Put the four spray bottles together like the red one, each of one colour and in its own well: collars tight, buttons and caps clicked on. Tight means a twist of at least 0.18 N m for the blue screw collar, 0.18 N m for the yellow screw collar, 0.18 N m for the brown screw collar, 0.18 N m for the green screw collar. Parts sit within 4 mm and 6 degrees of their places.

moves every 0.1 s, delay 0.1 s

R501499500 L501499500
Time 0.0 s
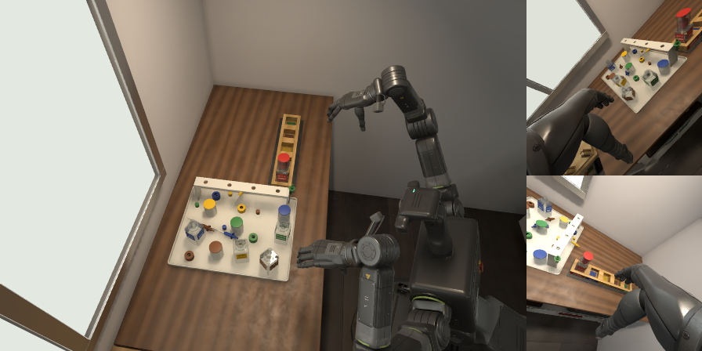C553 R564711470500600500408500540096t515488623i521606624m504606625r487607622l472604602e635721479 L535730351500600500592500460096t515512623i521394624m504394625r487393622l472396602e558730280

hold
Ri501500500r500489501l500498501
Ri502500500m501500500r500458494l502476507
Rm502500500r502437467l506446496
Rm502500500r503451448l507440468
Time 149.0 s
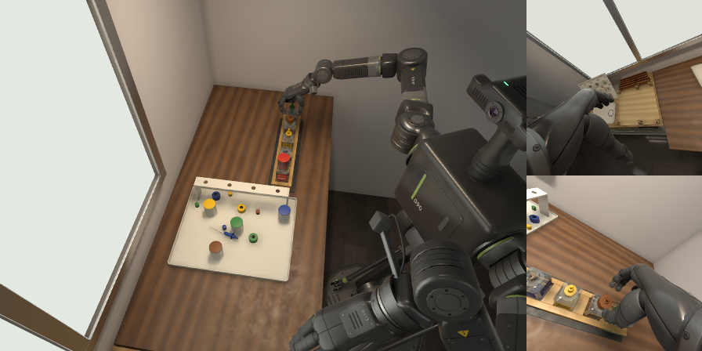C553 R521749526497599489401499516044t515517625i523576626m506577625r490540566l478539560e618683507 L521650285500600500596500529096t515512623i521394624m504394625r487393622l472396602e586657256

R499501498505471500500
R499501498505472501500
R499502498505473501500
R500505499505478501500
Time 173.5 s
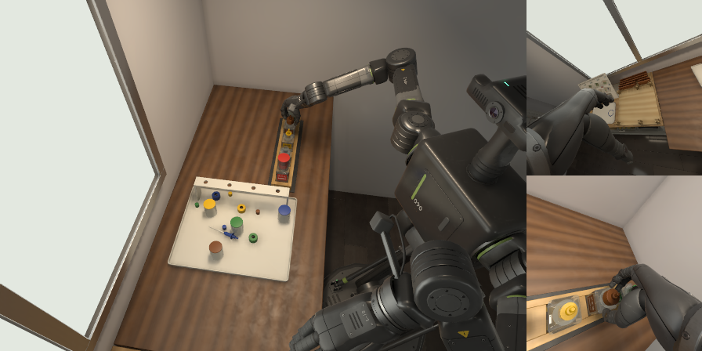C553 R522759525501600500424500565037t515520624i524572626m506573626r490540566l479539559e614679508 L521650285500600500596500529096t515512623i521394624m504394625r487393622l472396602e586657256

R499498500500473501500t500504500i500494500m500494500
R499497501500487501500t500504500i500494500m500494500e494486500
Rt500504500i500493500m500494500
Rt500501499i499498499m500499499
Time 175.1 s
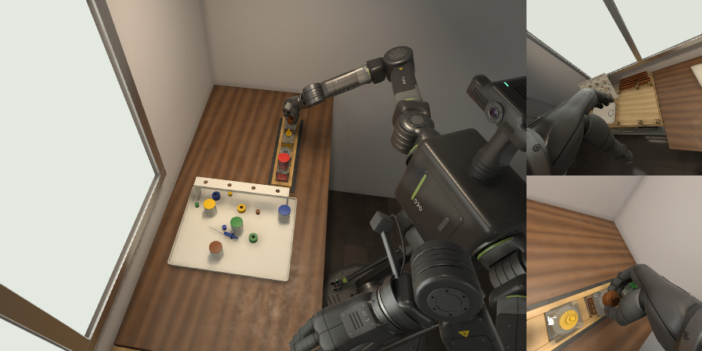C553 R522759526499600499466500594024t515525624i524564626m506565625r490541558l479541553e604682509 L521650285500600500596500529096t515512623i521394624m504394625r487393622l472396602e586657256

R499499499500559499500
R499499498500558499500
R500499498500559499500t503516496r500502499
R501499498500559499500t503515496r500501500
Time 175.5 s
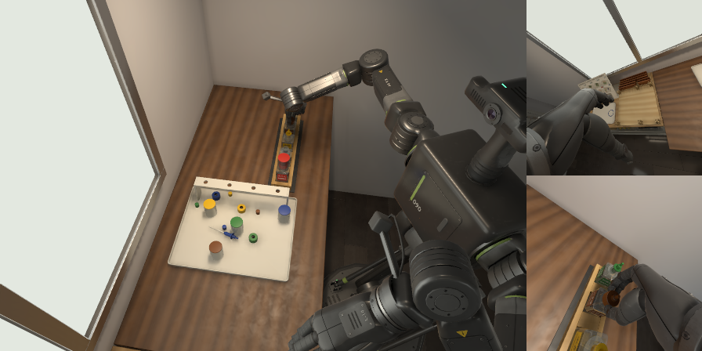C553 R522759526499600500548500588024t515525624i524564626m506565625r490542556l478542551e584683508 L520650285500600500596500529096t515512623i521394624m504394625r487393622l472396602e586657257

R501499498499558499500t501507499i499496499m500496499
R500499499499557499500t499500500i500501500m500501500r500499500
R500499499500544500500t499499500m500501500e470498490
R500499498500522500500t500499500i500502500m500502500
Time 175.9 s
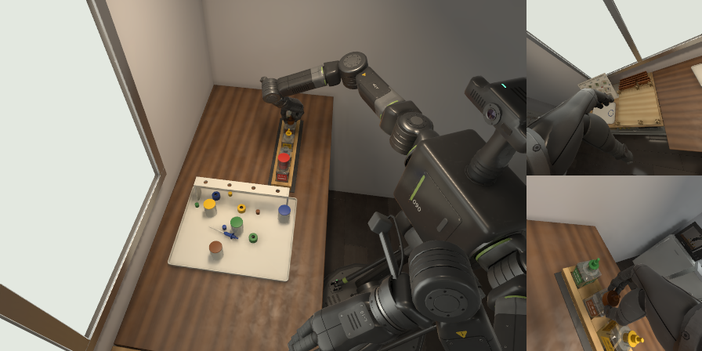C553 R521759526500600500595500530028t514524624i524566626m506567626r490542556l478542551e568683504 L520650285501600500596500529096t515512623i521394624m504394625r487393622l472396602e586657256

R501499499500492500500t501498500i500502500m500502500
R502499499500463500500t501497500i500503500m500503500
R501498499500447500500t500492500i500510500m500509500r500499504l500500503e534501511
R501498499500442500500t500495500r500499503l500499503
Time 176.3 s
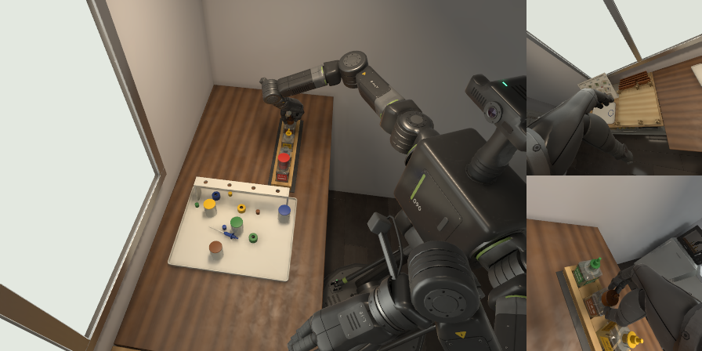C553 R522759525500600500577500564036t515520624i524571626m506571626r490541557l478541552e575683506 L520650284501600500596500529096t515512623i521394624m504394625r487393622l472396602e586657256

R501499499500442500500i500505499r500499507l501498506e545504510 Le499499501
R501498499500442501500l500499503
R500499499500443501500r500499503l500500503
R501499500501442500500r500500502l500500502e553498503
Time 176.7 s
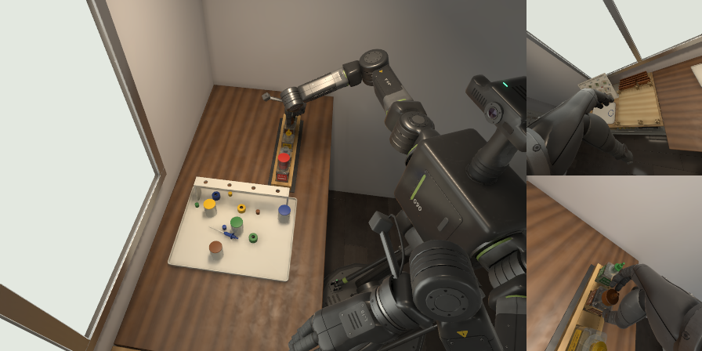C553 R522759526500600500505500600044t515517624i524576625m506577626r490540563l478540557e594683509 L520650285500600500596500529096t515512623i521394624m504394625r487393622l472396602e586657256

R500499499500442501500r500500502
R500499498500442501500t500501500m500499499r500501502l501499502
R501499499500448501500t500505500i500495500m500494499e532489496
R500499500500456501500m500495500r500500501
